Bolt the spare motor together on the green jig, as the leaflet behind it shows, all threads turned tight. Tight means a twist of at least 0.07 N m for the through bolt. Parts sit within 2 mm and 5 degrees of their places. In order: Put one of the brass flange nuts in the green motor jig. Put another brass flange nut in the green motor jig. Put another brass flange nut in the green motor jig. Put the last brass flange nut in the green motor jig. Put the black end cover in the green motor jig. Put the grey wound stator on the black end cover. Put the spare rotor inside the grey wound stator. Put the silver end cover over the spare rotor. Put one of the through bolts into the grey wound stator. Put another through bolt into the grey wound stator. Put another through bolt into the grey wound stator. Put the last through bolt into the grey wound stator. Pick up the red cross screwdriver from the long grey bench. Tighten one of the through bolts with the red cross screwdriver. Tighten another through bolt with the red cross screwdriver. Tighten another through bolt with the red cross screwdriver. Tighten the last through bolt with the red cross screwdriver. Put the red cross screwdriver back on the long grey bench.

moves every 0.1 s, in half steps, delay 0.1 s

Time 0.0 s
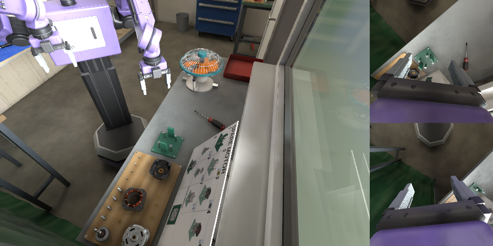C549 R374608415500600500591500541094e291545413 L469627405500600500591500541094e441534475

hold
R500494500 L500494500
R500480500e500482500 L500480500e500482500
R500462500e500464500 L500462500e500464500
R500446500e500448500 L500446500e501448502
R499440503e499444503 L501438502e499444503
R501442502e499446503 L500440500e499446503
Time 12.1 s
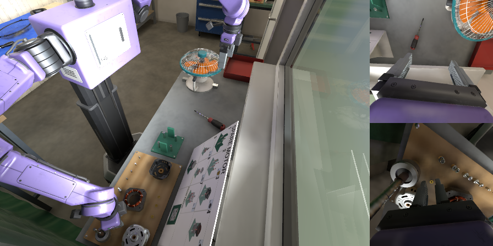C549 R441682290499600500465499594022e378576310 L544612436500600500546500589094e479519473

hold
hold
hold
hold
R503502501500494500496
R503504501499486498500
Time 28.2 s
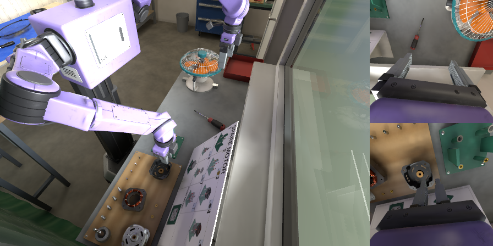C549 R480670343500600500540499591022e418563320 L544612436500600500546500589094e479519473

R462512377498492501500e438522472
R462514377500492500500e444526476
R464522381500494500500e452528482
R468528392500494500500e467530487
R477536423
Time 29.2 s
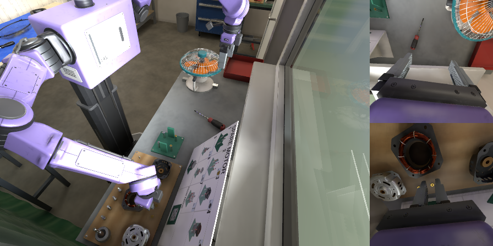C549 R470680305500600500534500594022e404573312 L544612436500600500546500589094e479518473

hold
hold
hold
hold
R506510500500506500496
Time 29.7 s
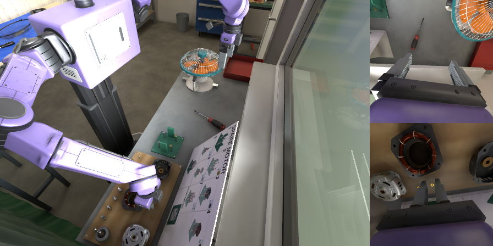C549 R470680306500600500534500594022e404573312 L544612436500600500546500589094e479518473

R514520497500512500500
R513530495500512500500
R509530496500510500500
R504522499
hold
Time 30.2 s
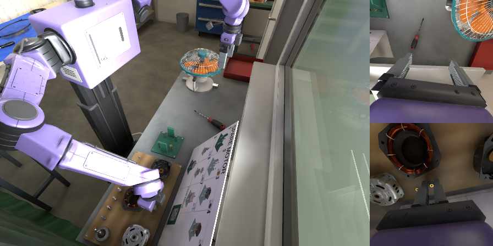C549 R472685305500600500540500592018e408576313 L544612436500600500546500589094e479518473

R500502500
hold
R500500500500500500482
hold
hold
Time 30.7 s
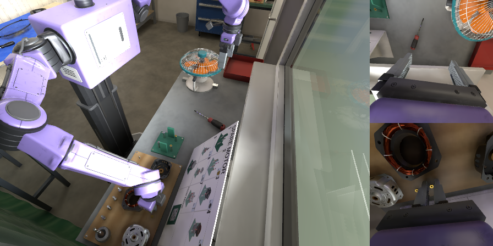C549 R472686305500600500540500591009e409576314 L544612436500600500546500589094e479518473

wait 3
R501478502
R500458511500498500500
R501446542500492500500e481466496
R503448580500486500500e487466499
R503456610500482500500e501466504
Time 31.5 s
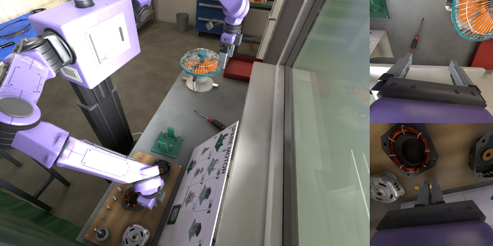C549 R472680307500600500539500592009e407573313 L544612436500600500546500589094e479518473

R504464623501480502500e514470508
R503472627501480502500e524470512
R506474628501480502500e532472516
R506474628500480500500e539472519
R506472628500480500500e545474523
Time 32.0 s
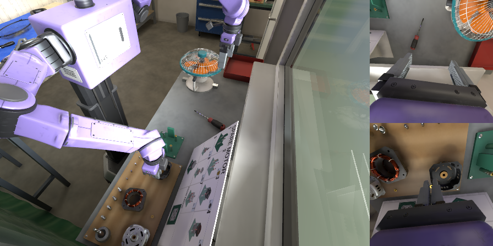C549 R473673333500600500526500597009e409566315 L544612436500600500546500589094e479519473

R504474629502480499500e549474527
R504474629502478499500e553476531
R504474629502478499500e560476539
R504474629501480502500e564480544
R503482627501480502500e569486551
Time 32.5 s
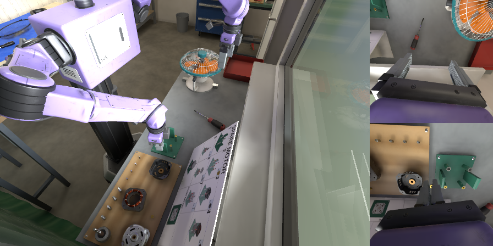C549 R474667361500600500510500600009e420560322 L544612436500600500546500589094e479519473

R504494623501480502500e569496553
R504524595502484499500
R502550561502490499500
R502556527
R499546509
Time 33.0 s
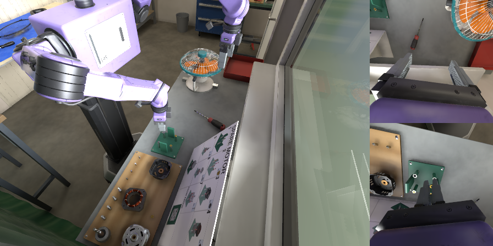C549 R474668384499600500497500600009e435560332 L544612436500600500546500589094e479519473

R500526500
hold
hold
hold
hold
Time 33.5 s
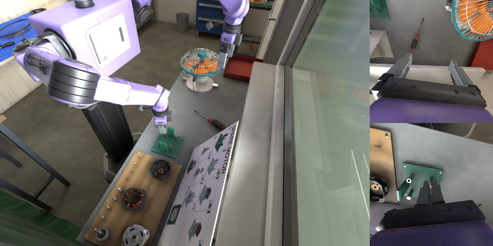C549 R474674385500600500497500600009e437564334 L544612436500600500546500589094e479519473

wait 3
R500502500
R500506500
R498508501
R498506501
R500506500
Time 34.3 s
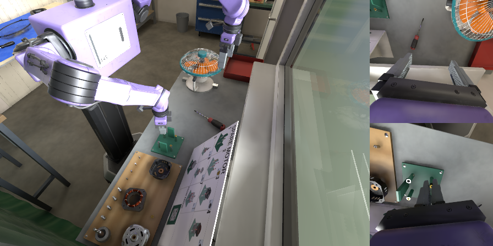C549 R474675385500600500497500600009e438564334 L544612436500600500546500589094e479519473

Re499506496
hold
hold
hold
R500500500500496500500
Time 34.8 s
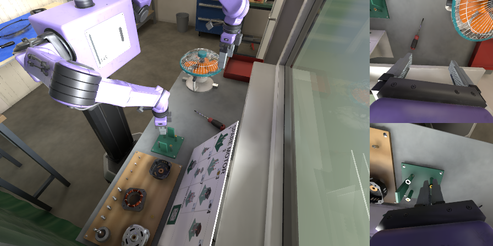C549 R474676385500600500497500600009e438565334 L544612436500600500546500589094e479519473

R500502500500492500500
R500502500500484500500
R500500500500482500500
R500500500500482500500
R500500500500486500500
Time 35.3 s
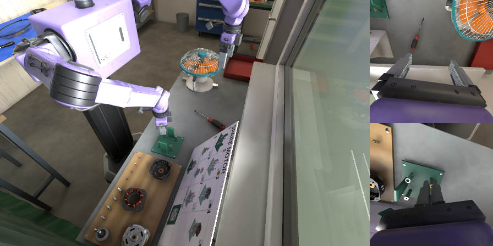C549 R474676385500600500488500599009e438566334 L544612436500600500546500589094e479519473

hold
hold
hold
R500500500500500500510
R500500500500500500506
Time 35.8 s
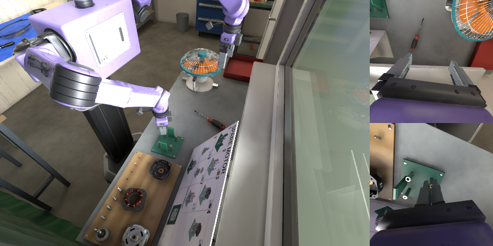C549 R474676385500600500483500599009e437566334 L544612436500600500546500589094e479519473

hold
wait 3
R500496500
R500476500e492488495
R500454494e481474488
R497436469500506500500e460462473
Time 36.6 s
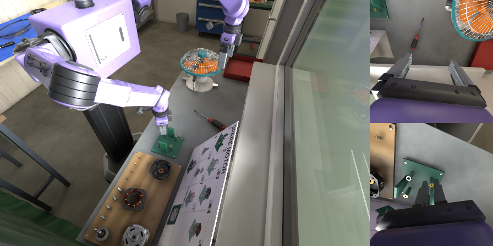C549 R474674385500600500483500599015e437565334 L544612436500600500546500589094e479519473

R494434438500510500500e439458459
R492456405500516500500e424474445
R488488383500520500500e421494444
R487510370500522500500e423510448
R488518368500522500507e425516454
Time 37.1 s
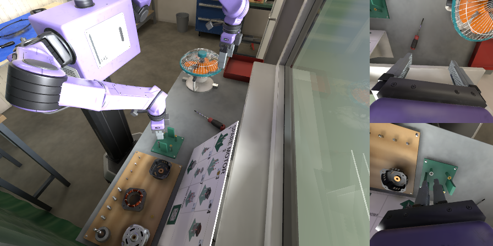C549 R473664371500600500491500600015e424559324 L544612436500600500546500589094e479518473

R488518368498522501500e429518460
R486518368498522501500e434518467
R486516366498522501500e438520472
R488516366498522501500e444522476
R488518366498522501500e450524480
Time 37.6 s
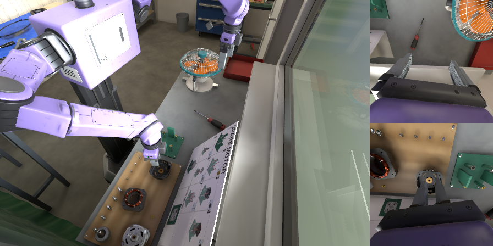C549 R470668339500600500510500600022e409563315 L544612436500600500546500589094e479519473

R488518368500522500500
R486518368500520500500
R488518368498520501500
R488524372497520499500
R488530383497520499500e496532495
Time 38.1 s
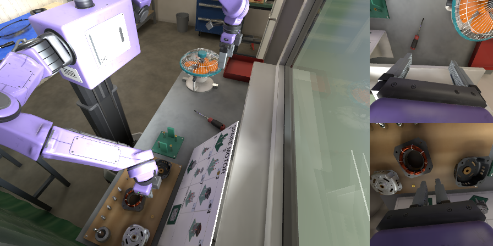C549 R468673310500600501525500597022e400568312 L544612436500600500546500589094e479519473

R492538416499514498500
R495542453500508500500
R500532483
hold
hold
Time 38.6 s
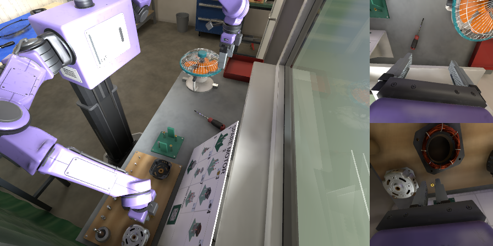C549 R467680296500600501533499594022e402574312 L544612436500600500546500589094e479519473

hold
hold
hold
hold
hold
R502504499500496500496
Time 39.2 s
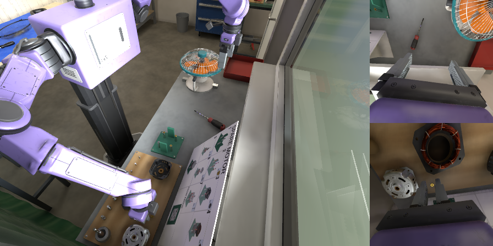C549 R467680296500600500533500594022e402574312 L544612436500600500546500589094e479519473

R504508499500488500500
R507516495500482500500
R509520495500478500500
R507524495498482501500
R504524499
